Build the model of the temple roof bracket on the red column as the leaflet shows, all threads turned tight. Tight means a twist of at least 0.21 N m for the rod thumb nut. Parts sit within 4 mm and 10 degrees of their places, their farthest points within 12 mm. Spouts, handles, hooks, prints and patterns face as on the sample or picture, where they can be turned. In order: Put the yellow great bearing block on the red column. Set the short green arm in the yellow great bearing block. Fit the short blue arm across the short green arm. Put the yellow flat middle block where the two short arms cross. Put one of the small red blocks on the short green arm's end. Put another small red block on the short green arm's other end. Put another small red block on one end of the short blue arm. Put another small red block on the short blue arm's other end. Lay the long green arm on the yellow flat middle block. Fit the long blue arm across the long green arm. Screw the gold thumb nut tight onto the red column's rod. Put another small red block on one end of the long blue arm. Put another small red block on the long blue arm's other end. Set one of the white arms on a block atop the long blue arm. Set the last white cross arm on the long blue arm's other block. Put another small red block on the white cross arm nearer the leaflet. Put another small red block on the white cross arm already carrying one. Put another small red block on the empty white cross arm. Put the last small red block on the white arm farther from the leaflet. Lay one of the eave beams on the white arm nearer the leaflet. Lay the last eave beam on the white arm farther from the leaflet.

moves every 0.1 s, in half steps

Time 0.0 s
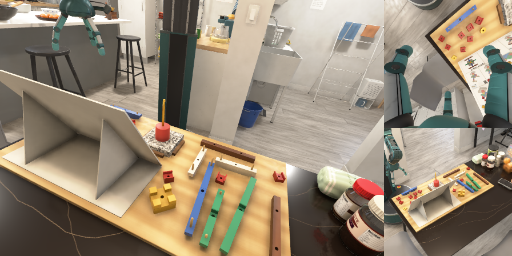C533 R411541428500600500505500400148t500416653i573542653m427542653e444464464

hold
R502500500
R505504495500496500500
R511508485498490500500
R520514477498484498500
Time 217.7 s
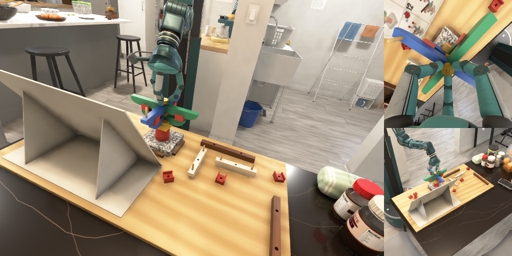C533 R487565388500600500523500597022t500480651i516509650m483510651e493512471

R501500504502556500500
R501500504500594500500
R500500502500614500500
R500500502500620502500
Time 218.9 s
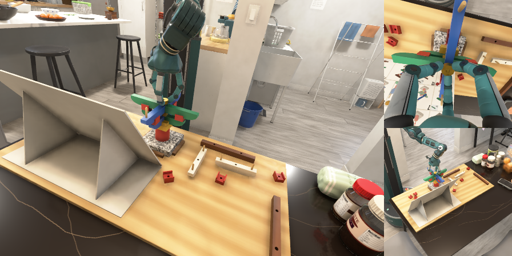C533 R487565388500600501574500433022t500480651i516509651m483510651e497488440

hold
hold
Rt500506497i492495496m509494495
Rt500501499i498499499m502499499
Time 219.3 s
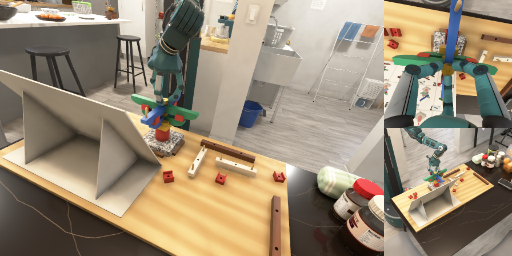C533 R487565388500600501572500431022t500480651i516509651m483510651e497488439

R498498502500484500500t500499500i501500500m499500500
R498500502500442500500
R500500500498404500500
R500500502498384500500
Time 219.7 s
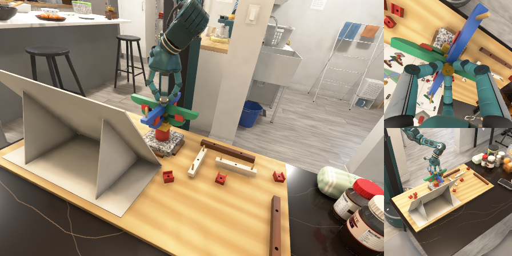C533 R487565388501600500595500469025t500479651i518510651m481511651e498495446

R500500502500380500500
R500500500500380500500
R500500500500380500500
R498502502498380498500
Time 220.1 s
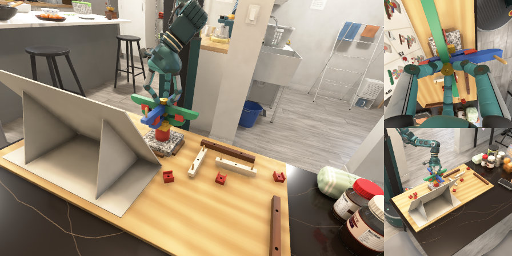C533 R487565389500600502586499551025t500479651i517510651m481511651e497507461

R498500502498382498500t500501500
R500500500498384498500
R500500500498396500500t500502499
R500500500498434500500t500503499
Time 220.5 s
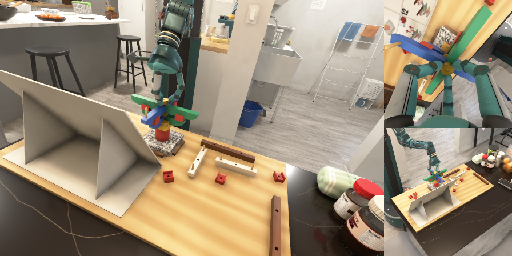C533 R487565389500600500527500596025t500478651i517510651m481511651e493512471

Rt500503499
R500500500
R500500500500500500500
hold
Rt500498501i503502502m500500502
Rt500501500i499500500m501499500
Rt500506498i493496497m507496497
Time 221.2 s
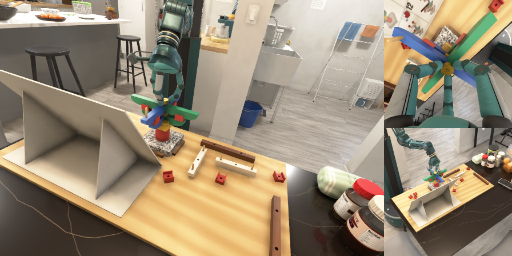C533 R487565389500600500523500597025t500479652i518510652m482511652e493512471

Rt500509497i489493495m511494495
R500500500500510500500t500507498i492495497m508496497
R500500500500548500500t500507497i491495496m509495496
R502500500502588500500
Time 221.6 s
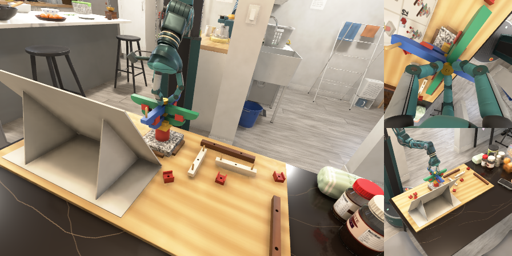C533 R487565389500600500543500590022t500480652i516509651m483510651e493512471

R502500500502612502500i492496496m508495496
R502500500500618502500t500508496i491495495m509495495
R500500500498620502500t500509496i490494495m511494495
R500500500500618500500t500511495i488493493m512493493
